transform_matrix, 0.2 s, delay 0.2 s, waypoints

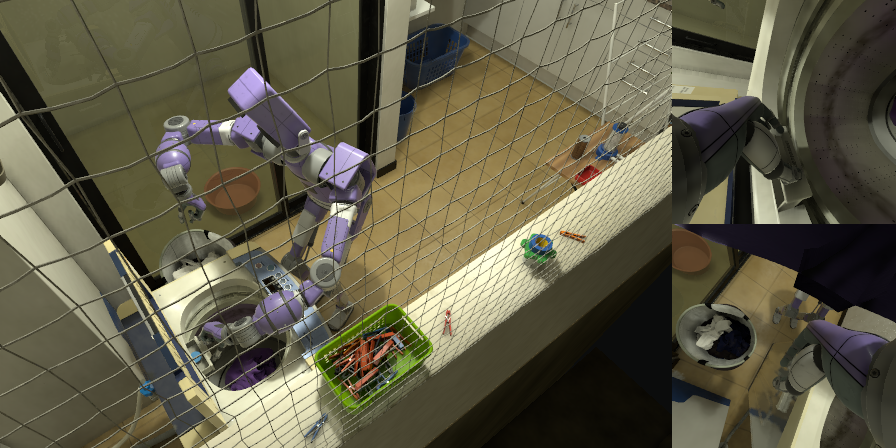R 400 -282 969, 51 -17 -84, -77 34 -53, 9, tips 15 30 124, 16 65 125, 7 43 74, -10 40 66. L 682 68 842, 61 -20 -77, 31 95 -1, 43, tips 16 -7 125, 15 -86 126, 6 -44 74, -10 -40 66. Base. Camera 933 803 2300, -49 -38 -79, -59 81 -2
right matrix: -0.380 -0.773 0.508 0.400 -0.924 0.342 -0.170 -0.282 -0.042 -0.534 -0.844 0.969; gripper: 0.009; thumb: 0.015 0.030 0.124; index: 0.016 0.065 0.125; middle: 0.007 0.043 0.074; ring: -0.010 0.040 0.066
left matrix: -0.731 0.310 0.608 0.682 0.235 0.951 -0.203 0.068 -0.640 -0.006 -0.768 0.842; gripper: 0.043; thumb: 0.016 -0.007 0.125; index: 0.015 -0.086 0.126; middle: 0.006 -0.044 0.074; ring: -0.010 -0.040 0.066
base: 0.000 0.000 0.000

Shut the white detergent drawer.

right matrix: -0.380 -0.773 0.508 0.398 -0.924 0.343 -0.169 -0.282 -0.043 -0.533 -0.845 0.969; index: 0.015 0.064 0.125
left matrix: -0.730 0.309 0.609 0.705 0.235 0.951 -0.200 0.059 -0.642 -0.003 -0.767 0.842; thumb: 0.015 -0.007 0.125; ring: -0.010 -0.040 0.065
